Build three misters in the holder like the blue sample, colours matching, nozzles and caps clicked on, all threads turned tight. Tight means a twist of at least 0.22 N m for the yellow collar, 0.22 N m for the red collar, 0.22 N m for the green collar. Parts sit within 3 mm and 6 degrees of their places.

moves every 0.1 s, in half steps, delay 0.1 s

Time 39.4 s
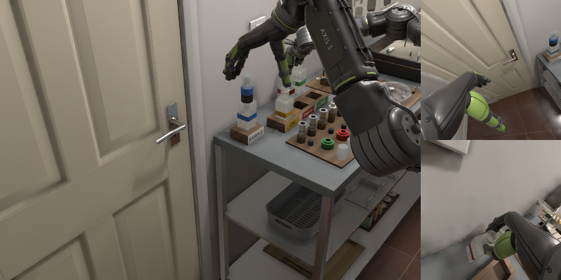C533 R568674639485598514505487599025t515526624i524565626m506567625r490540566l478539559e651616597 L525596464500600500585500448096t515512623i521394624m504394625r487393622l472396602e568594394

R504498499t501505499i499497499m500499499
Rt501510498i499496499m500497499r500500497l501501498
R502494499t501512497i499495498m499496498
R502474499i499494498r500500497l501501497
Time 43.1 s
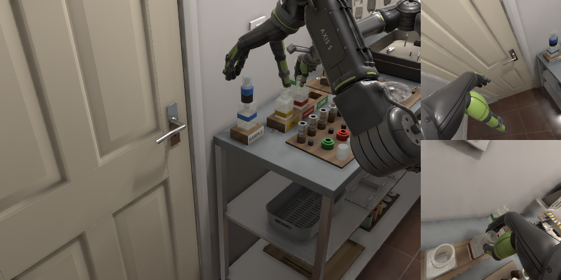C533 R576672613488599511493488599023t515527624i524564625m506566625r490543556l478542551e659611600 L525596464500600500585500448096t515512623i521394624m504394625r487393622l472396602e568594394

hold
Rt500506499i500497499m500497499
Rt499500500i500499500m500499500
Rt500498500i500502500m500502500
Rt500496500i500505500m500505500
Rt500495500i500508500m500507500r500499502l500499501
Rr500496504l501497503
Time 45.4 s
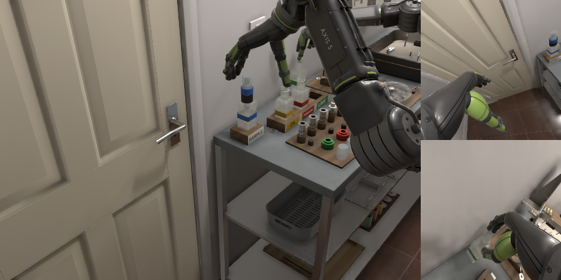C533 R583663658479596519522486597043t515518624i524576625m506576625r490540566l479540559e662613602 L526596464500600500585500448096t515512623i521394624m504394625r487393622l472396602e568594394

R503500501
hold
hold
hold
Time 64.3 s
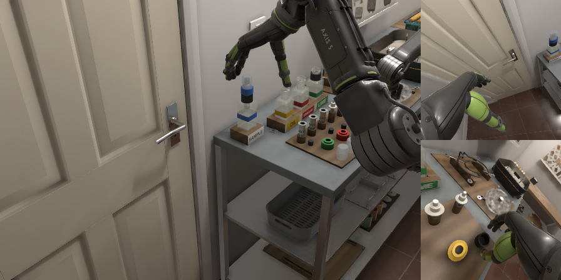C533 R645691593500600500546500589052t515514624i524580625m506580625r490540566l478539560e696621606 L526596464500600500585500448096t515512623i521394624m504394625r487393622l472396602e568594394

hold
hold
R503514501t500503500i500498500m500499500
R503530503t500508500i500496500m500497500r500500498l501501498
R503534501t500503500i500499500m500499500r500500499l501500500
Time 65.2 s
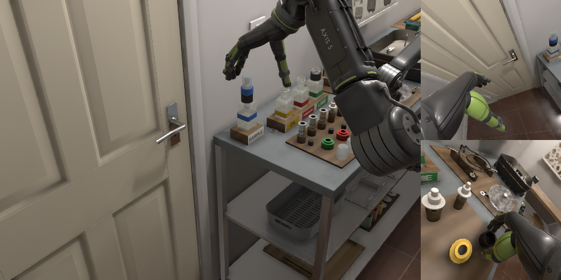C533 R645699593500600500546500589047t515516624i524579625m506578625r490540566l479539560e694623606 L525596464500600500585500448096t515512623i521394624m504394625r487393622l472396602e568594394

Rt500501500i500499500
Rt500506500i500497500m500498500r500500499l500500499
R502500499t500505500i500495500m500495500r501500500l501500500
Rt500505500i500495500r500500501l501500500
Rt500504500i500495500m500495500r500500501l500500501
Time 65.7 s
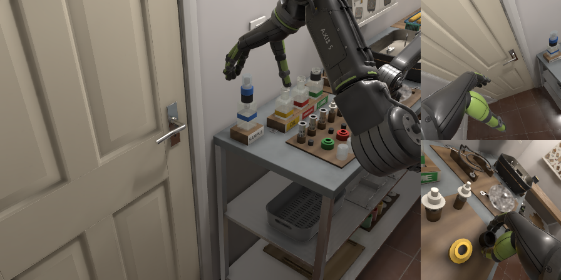C533 R645699593500600500546500589040t515520625i524575625m506575625r490540566l479539559e694623606 L526596464500600500585500448096t515512623i521394624m504394625r487393622l472396602e568594394

Rt500504500i500495500m500495500
Rt500504500i500495500m500495500
Rt500501500i500499500m500499500
Rt500506498i499498499m500499499r500500499l500500499
Rt501511498i499497499m500497499r500500497l500500497
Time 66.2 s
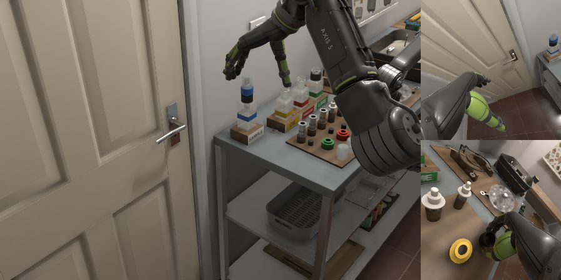C533 R645699593500600500546500589035t515521625i524570626m506571626r490540567l479539560e694623606 L526596464500600500585500448096t515512623i521394624m504394625r487393622l472396602e568594394

R499496498t501513497i499495499m500495498l501500497
R492476501500498500500m500494498r500500497
R480452505500496500500i499493499r500500497l501501497
R461436509503492501500r500500497e484466501
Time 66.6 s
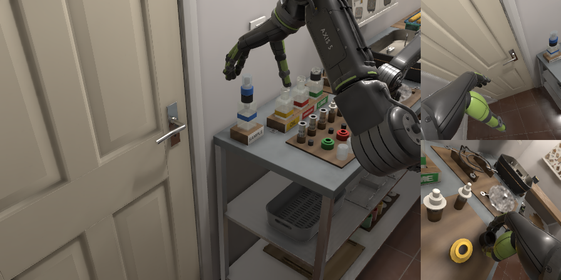C533 R644697593500600500546500589033t515523624i524571625m506572625r490540564l479539557e694623606 L526596464500600500585500448096t515512623i521394624m504394625r487393622l472396602e568594394

R443428513503488503500r500500497
R433426514503486503500r500500497l500500498
R429428515503486503500
R424434517503484503500r500501497l500500498
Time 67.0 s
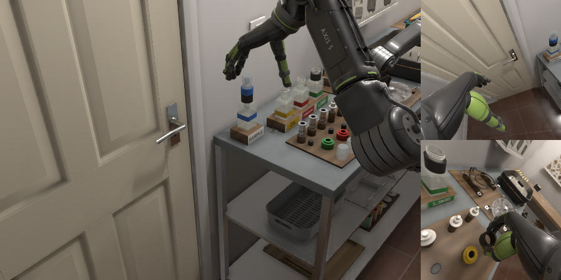C533 R633682596498600502538499592033t515523624i523571626m506572625r490540560l479540554e689616606 L526596464500600500585500448096t515512623i521394624m504394625r487393622l472396602e568594394

R420442519505484503500
R416452520505482503500
R412460521506480504500r499501499l500501499
R408464523504480505500
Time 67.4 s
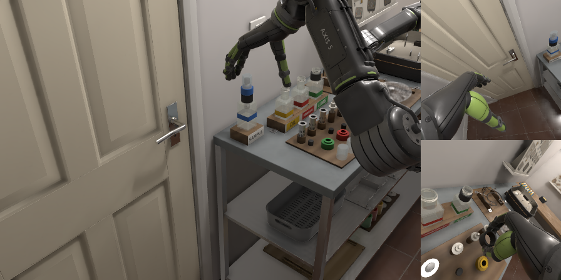C533 R615670600497600504526497596033t515523624i523571626m506572625r490541557l479540552e678610605 L525596464500600499585500448096t515512623i521394624m504394625r487393622l472396602e568594394

R410466522504482505500e446476484
R410466522506482504500t500511498i500494499r500501499l500501499e446478483
R416468520506482504500
R434476516504486505500
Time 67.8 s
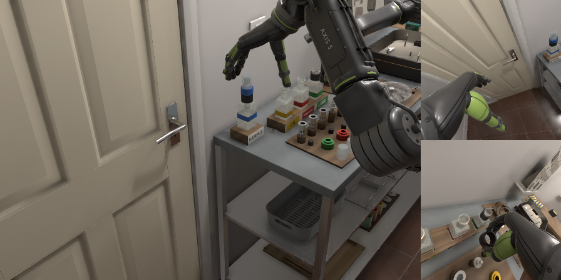C533 R594662605494600507512494599033t515523624i524571626m506572625r490542557l478541552e666605602 L525596464500600500585500448096t515512623i521394624m504394625r487393622l472396602e568594394

R455482511504490505500
R479490507
hold
hold
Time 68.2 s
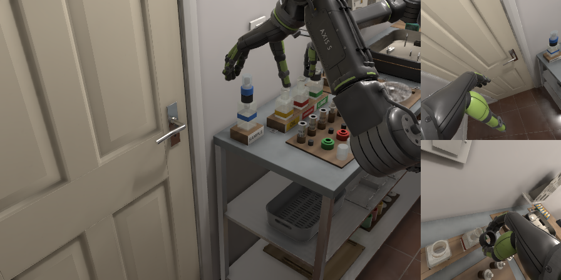C533 R583658607491599508505492600033t515523624i524570626m506572625r490542556l478542551e660604599 L525596464500600500585500448096t515512623i521394624m504394625r487393622l472396602e568594394

hold
hold
hold
hold
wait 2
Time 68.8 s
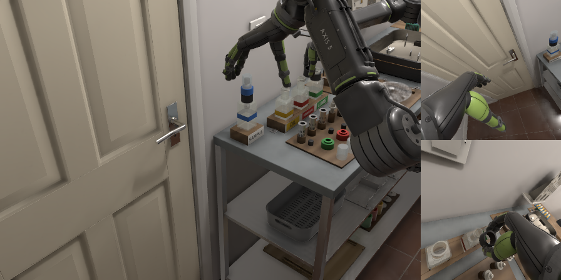C533 R583658608491599508505492600033t515523624i524570626m506572625r490542556l478542551e660604600 L525596464500600500585500448096t515512623i521394624m504394625r487393622l472396602e568594394

R504498501t502511498r500501499
hold
hold
hold
R495504510
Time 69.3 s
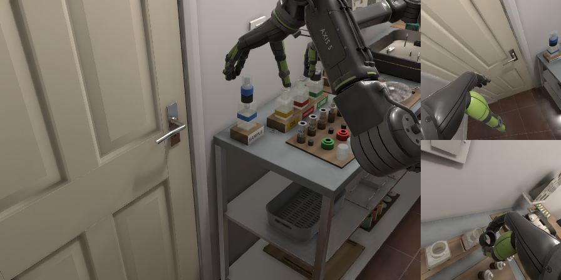C533 R583658608491599508505492600033t515523624i524570626m506572625r490543555l478542551e661604600 L525596464500600500585500448096t515512623i521394624m504394625r487393622l472396602e568594394

R487510519
R484514520
R483516518
R487512513502500499500
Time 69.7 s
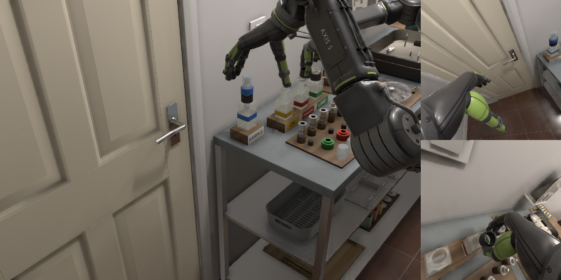C533 R580661611491599508505492600033t515523624i524570626m506572625r490543555l478542551e659606599 L525596464500600500585500448096t515512623i521394624m504394625r487393622l472396602e568594394

R494508506
R497504505
hold
R499500503497500499500
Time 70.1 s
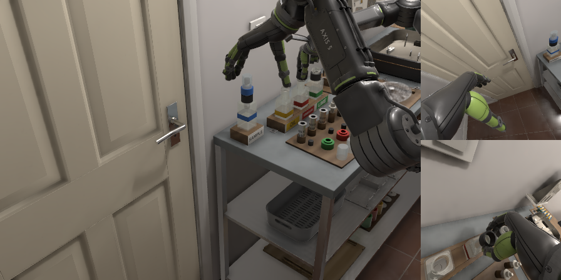C533 R578663613491599509505492600033t515523624i524570626m506572625r490543555l478542551e656607599 L525596464500600500585500448096t515512623i521394624m504394625r487393622l472396602e568594394

R499502503494500496500
R499504503490500491500
R499504503490500489500
R501510502493500492500
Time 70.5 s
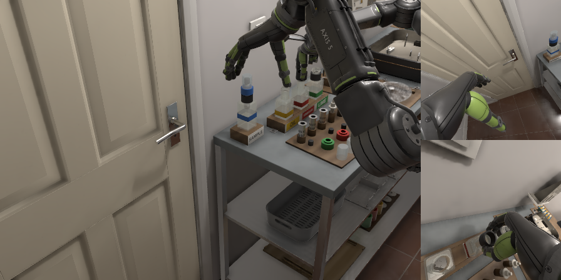C533 R577664614497600504505497600033t515523624i524570626m506572625r490543555l478542551e655607598 L525596464500600500585500448096t515512623i521394624m504394625r487393622l472396602e568594394

R503518501494498496500
R504528501
R504532501
R502528499
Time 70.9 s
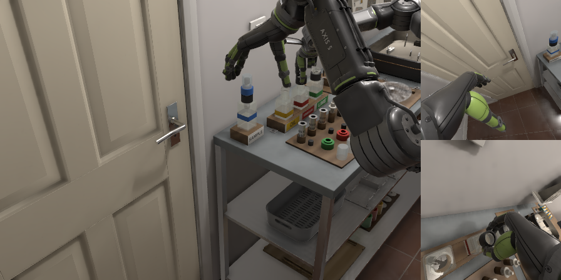C533 R577669614500600500504500600033t515523624i524570626m506572625r490543555l478542551e653609598 L525596464500600500585500448096t515512623i521394624m504394625r487393622l472396602e568594394

R502522499
R502510499
hold
hold
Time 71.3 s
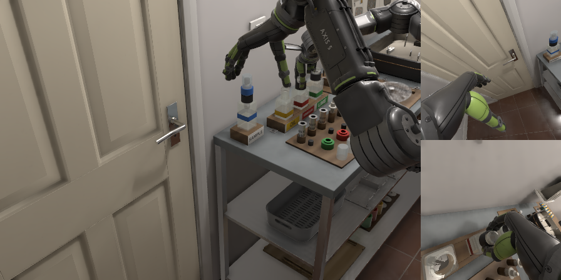C533 R577673614500600500504500600033t515523624i524570626m506572625r490543555l478542551e653612598 L525596464500600500585500448096t515512623i521394624m504394625r487393622l472396602e568594394

Rt501509499i499495499m500496500
Rt500503500i500498500m500499500
Rt500499500i500501500m500501500
Rt500497500i500503500m500503500
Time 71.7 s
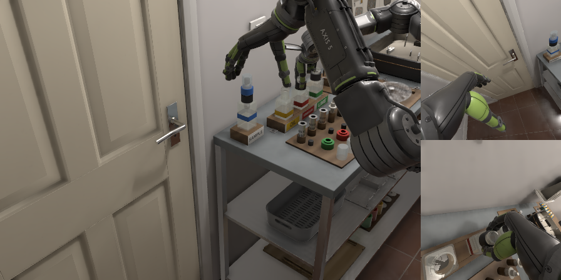C533 R577673614500600500504500600034t515522625i524571626m507572625r490543555l478542551e653612598 L525596464500600500585500448096t515512623i521394624m504394625r487393622l472396602e568594394

Rt500495500i500505500m500505500
Rt500494500i500507500m500506500r500498504l500498504
Rt500496500i500505500m500503500r500499503l500499503
Ri499502500r500498507l501498506
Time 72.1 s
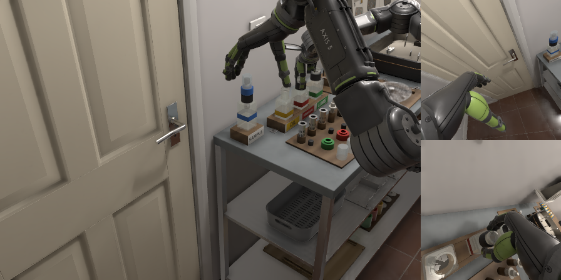C533 R577673614500600500504500600046t515517625i524577626m507578625r490542557l478541553e653612598 L525596464500600500585500448096t515512623i521394624m504394625r487393622l472396602e568594394

R503494501t500498500i499502500m500501500r500499504l500500503
R503474501l500500503
R506450498t500498500i500502500m500502500r500500502l500500502
R515438482r500500502
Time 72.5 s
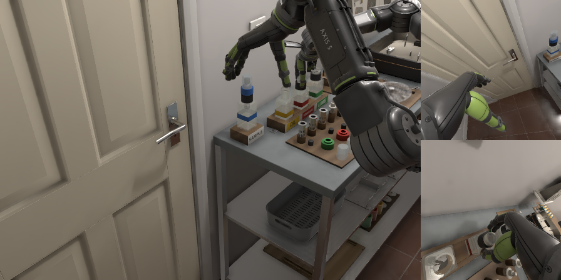C533 R577670614500600500504500600050t515515625i523579626m507579625r490540562l478540557e653611598 L525596464500600500585500448096t515512623i521394624m504394625r487393622l472396602e568594394

R526440466499498498500r500500502
R543466445499494498500r500500502l501500501
R554498429500494500500r500500502
R559522425500494500500
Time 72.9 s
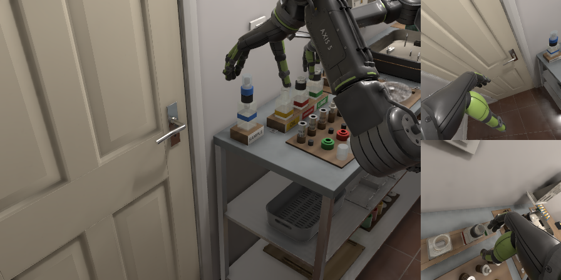C533 R584661604500600500501500600051t515514625i524580626m507580625r490540565l479540559e658605599 L525596464500600500585500448096t515512623i521394624m504394625r487393622l472396602e568594394

R558534428498494501500l500499501
R558542428497494499500e513510506
R557542426499494498500e506510504
R557542426499492498500e501512504
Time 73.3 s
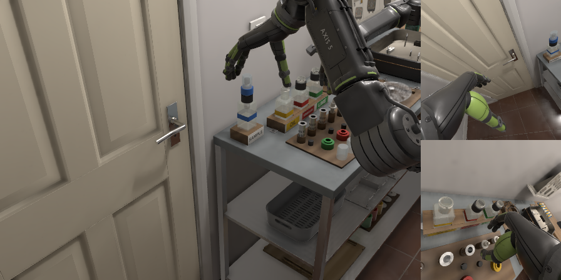C533 R596668588500600501496499600051t515514625i524580626m507580625r490540566l479539560e663607601 L525596464500600500585500448096t515512623i521394624m504394625r487393622l472396602e568594394

R555542426
R554546429497494499500
R555548431500492500500e473500490
R553548433500494500500e464500487
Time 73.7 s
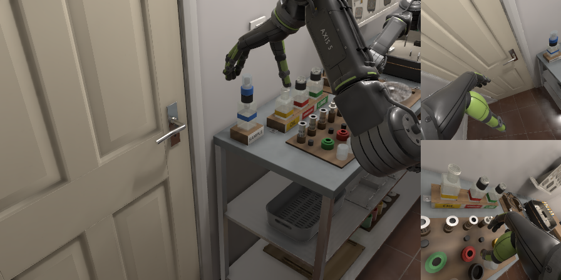C533 R608678573500600500491500600051t515514625i524580626m507580625r490540566l479539560e662610601 L525596464500600500585500448096t515512623i521394624m504394625r487393622l472396602e568594394

R550544437499496498500e460518488
R540536449497496499500e467524490
R528524465e470506485
R515510482500498500500e483498493
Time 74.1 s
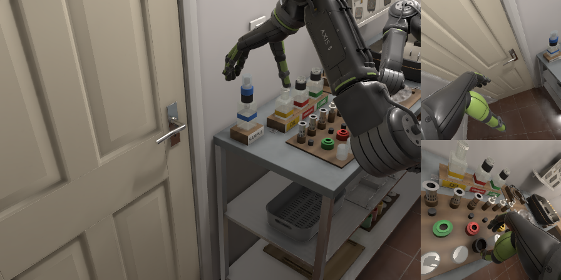C533 R617687560499600500488500599051t515514625i524580626m507580625r490540566l479539560e654613598 L525597463500600500585500448096t515512623i521394624m504394625r487393622l472396602e568595394

R507502496e496498499
hold
hold
hold
hold
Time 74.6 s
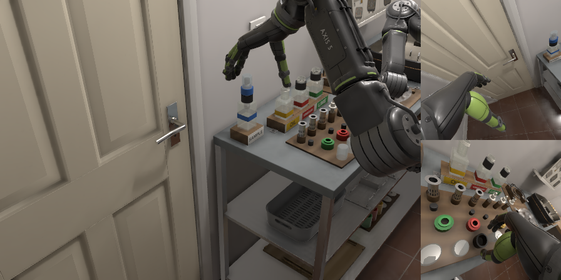C533 R619688559500600500487500599051t515514625i524580626m507580625r490540566l479539560e651612597 L525596464500600500585500448096t515512623i521394624m504394625r487393622l472396602e568594394

R501512502t500504500i500498500m500498500
R501526502t500508499i500496499m500496499r500500498l500501498
R503534501t500503500i500498500m500498500r499500500l500500499
R503532501t500498500m500501500r500500501l501500500
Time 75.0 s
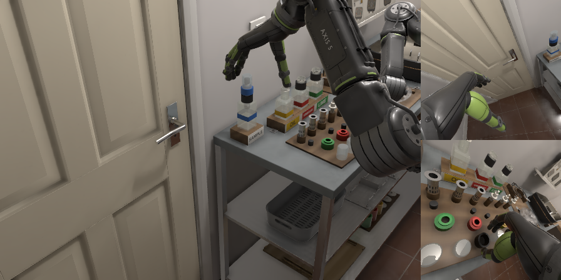C533 R618692559500600500487500599044t515519624i524577625m507577625r490540565l478539559e650614597 L525596464500600500585500448096t515512623i521394624m504394625r487393622l472396602e568594394

R503528501i500501500m500501500r500500501
R503524501i500501500m500501500l500500501
R503514501
hold
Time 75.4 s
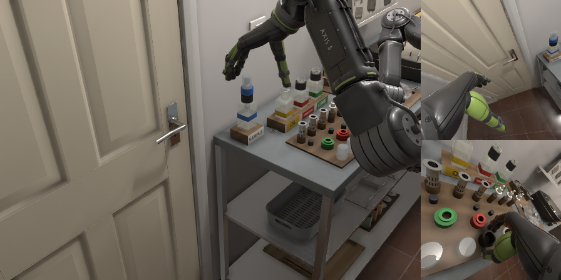C533 R618699559500600500487500599048t515515625i524578625m507578625r490540566l479539560e649619597 L525596464500600500585500448096t515512623i521394624m504394625r487393622l472396602e568594394

hold
Rt500501500i500499500
Rt500506500i500497500m500498500r500500499l501500499
R503500501t500505500i500495500m500495500r500499500l501500500
Rt500505500i500495500r500500501
Rt500504500i500494500m500495500r500500501
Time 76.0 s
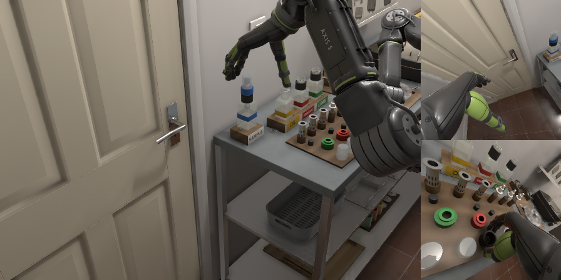C533 R618699559500600500487500599040t515520625i524575626m507575625r490540566l479539559e649619597 L525596464500600500585500448096t515512623i521394624m504394625r487393622l472396602e568594394

Rt500504500i500494500m500495500
Rt500504500i500494500m500495500
Rt500502500i500498500m500499500
Rt500507498i500498499m500499499r500500498l500500499
Rt501512497i499496498m500497498r500500497l500500497
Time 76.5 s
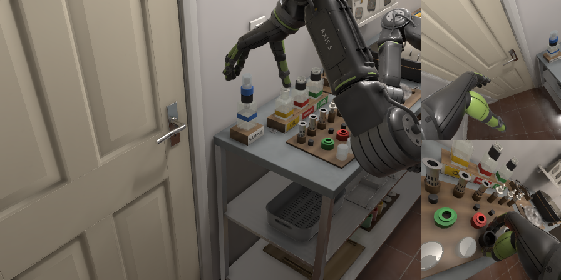C533 R618699559500600500487500599035t515521625i524570626m507571626r490540567l479539560e649619597 L525596464500600500585500448096t515512623i521394624m504394625r487393622l472396602e568594394

R502494499t501513497i499495498m499496498
R502472499i499493499m499494499r500500497l501500497
R501448502r500500497l501501497
R490426508r500500497
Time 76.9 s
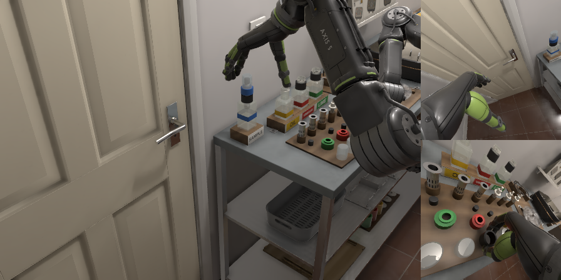C533 R618695559500600500487500599033t515523624i524571625m506572625r490540563l479539556e649618597 L525596464500600500585500448096t515512623i521394624m504394625r487393622l472396602e568594394

R475418515501502502500r500500497l500500498
R453430529501506504500r500500497l500500498
R432450542503508503500
R421458548503508503500
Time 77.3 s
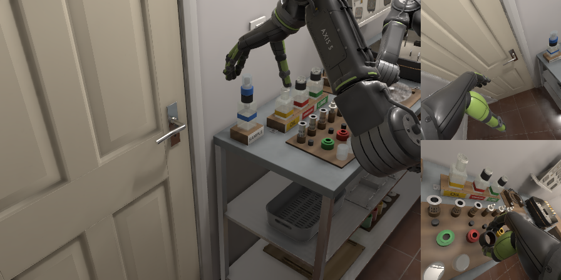C533 R610680564498600501490499599033t515523624i524570626m506571625r490540559l479540553e654608598 L526596463500600500585500448096t515512623i521394624m504394625r487393622l472396602e568594394

R419458547504506505500r500501498l500501498e490476489
R421458546504508505500e482478485
R423458547504508505500e480484486
R423458547504508507500r499501499l500501499
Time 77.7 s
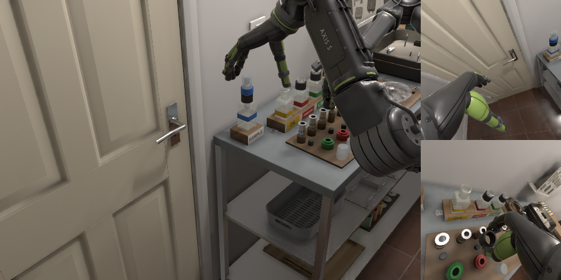C533 R592671574496600504496496600033t515523624i524570626m506571625r491541557l479541551e651603595 L525596464500600500585500448096t515512623i521394624m504394625r487393622l472396602e568594394

R421458548504508507500
R423458547504506507500
R426462544504506507500r500502499
R442470534504506505500
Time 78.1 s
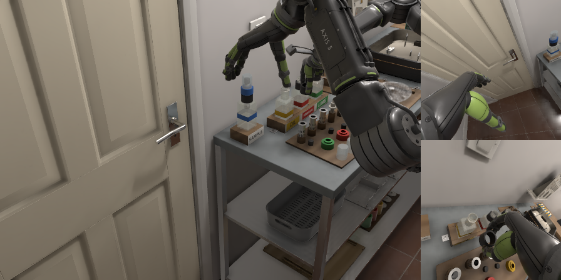C533 R574662585493600507502494600033t515523624i524570626m506571625r490541556l478542551e646601591 L525596464500600500585500448096t515512623i521394624m504394625r487393622l472396602e568594394

R462480524503504503500
R483490512
R497496505
hold
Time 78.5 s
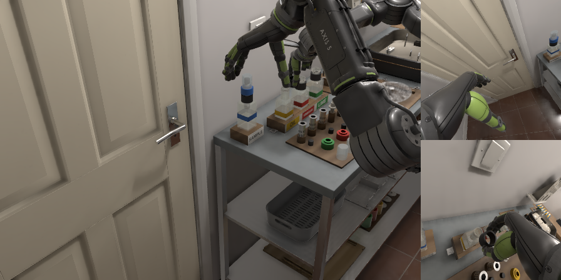C533 R566658589492599508504492600033t515523624i524570626m506571625r490543556l478542551e641600587 L525596463500600500585500448096t515512623i521394624m504394625r487393622l472396602e568594394

hold
hold
R493504511502500499500
R486510522503500497500
R482514523
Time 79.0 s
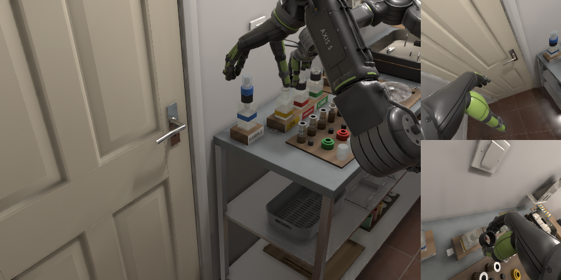C533 R565659590492599509504491600033t515523624i524570626m506571625r490543556l478542551e640601587 L525596463500600500585500448096t515512623i521394624m504394625r487393622l472396602e568594394

R484516520
R490514514
R496508508
R499502504
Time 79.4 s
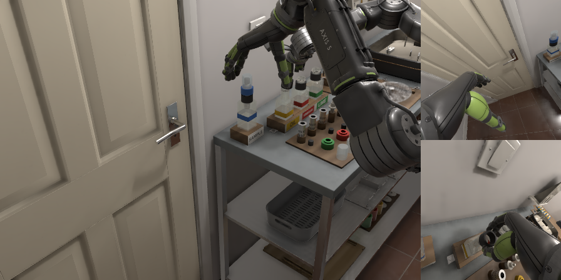C533 R561662594493599510504491599033t515523624i524570626m506571625r490543556l478542551e637603586 L525597464500600500585500448096t515512623i521394624m504394625r487393622l472396602e568594394

R499500504
R499502504497500497500
R499504504494500494500
R499504503491500492500
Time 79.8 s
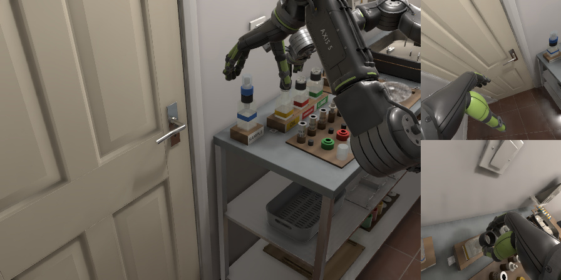C533 R560663595494599509504492600033t515523624i524570626m506571625r490543556l478542551e636604585 L525596463500600500585500448096t515512623i521394624m504394625r487393622l472396602e568594394

R501504502490500491500
R501510502493500492500
R503516501494500496500
R503526501
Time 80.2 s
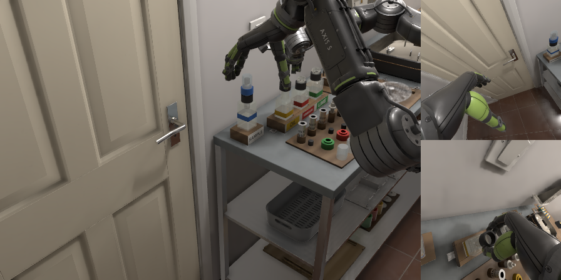C533 R560665595501600503504497600033t515523624i524570626m506571625r490543556l478542551e634606584 L525596464500600500585500448096t515512623i521394624m504394625r487393622l472396602e568594394

R503532503500500500500
R504530501
R504522501
R504510501
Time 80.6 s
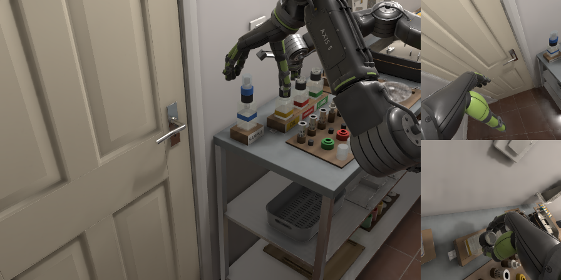C533 R560672595502600501504499600033t515523624i524570626m506571625r490543556l478542551e633609584 L525596464500600500585500448096t515512623i521394624m504394625r487393622l472396602e568594394

hold
hold
R503498501t500511498i499493498m501494498
hold
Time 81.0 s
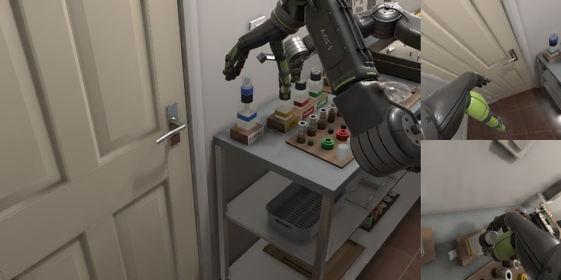C533 R560673595501600502504498600033t515523624i524570626m506571625r490543556l478542551e633610584 L525596463500600500585500448096t515512623i521394624m504394625r487393622l472396602e568594394

Rt500505499i499497499m500497499
Rt501500500i500501500m499500500
Rt501498500i500503500m499503500
Rt500497500i500505500m500505500
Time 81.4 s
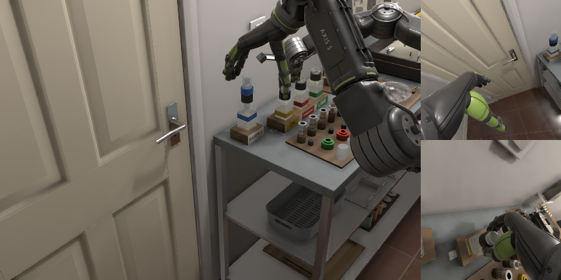C533 R560673595502600502504498600035t515521624i524571625m506572625r490543556l478542551e633610584 L525596464500600500585500448096t515512623i521394624m504394625r487393622l472396602e568594394

Rt500495500i500507500m500506500r500499502l500499501
Ri500505500m500504500r500497503l500498505
Rr500498506l500499504
Rt500499500r500499504l501498504
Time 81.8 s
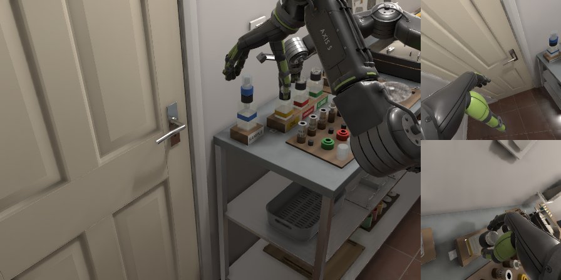C533 R560673595501600502504498600046t515516624i524577625m506577625r490541558l478540553e633610584 L525596464500600500585500448096t515512623i521394624m504394625r487393622l472396602e568594394

R504484501t500498500i500502500m500502500l501499504
R502460499r500501504l501499504
R505440490t500504500i500499500m500499500r500500505
R510430473t501509499i500495499m500495499r500500502l500501500
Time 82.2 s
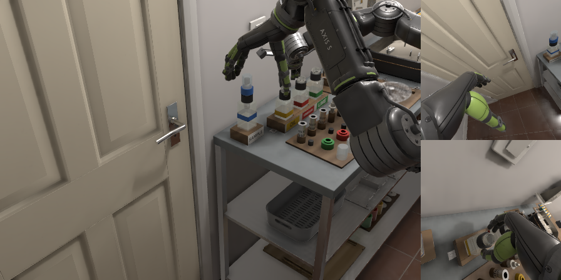C533 R560668595501600502504498600049t515515624i524579625m506579625r490541563l479539558e634608584 L525596464500600500585500448096t515512623i521394624m504394625r487393622l472396602e568594394

R519446451t500502500i500499500m500499500r500499502l500500501
R527478425498500501500t500505500i500497500m500497500r500500499l500501500
R531516416t499500500i500500501m501500500r500500501l500500501
R526548421498502501500t500506499i500497500m500497499r500500499l500500499
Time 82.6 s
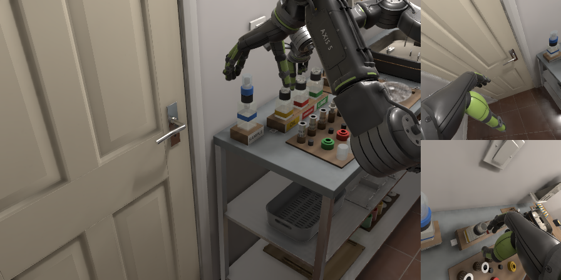C533 R564660582501600501504499600040t515521624i524576625m506576625r490540565l479539559e635602583 L525596463500600500585500448096t515512623i521394624m504394625r487393622l472396602e568594394

R523568431t500497500i500499500m500499500r500500501l500500501
R522574435498500501500
R522562446
R518546458
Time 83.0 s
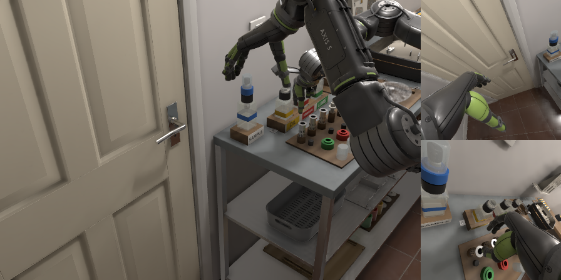C533 R569675567500600501504499600040t515520624i524574625m506574625r490540566l478539560e632607582 L525597464500600500585500448096t515512623i521394624m504394625r487393622l472396602e568594394

R511526475
R506510492
hold
R503498501
